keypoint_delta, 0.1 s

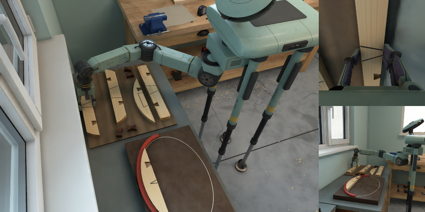R -387 1060 921, -13 99 -5, -94 -14 -32, 58. Base. Camera 1097, 0 76 65, 100 -1 0

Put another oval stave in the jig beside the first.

R500497500490497496510501504 B500500500
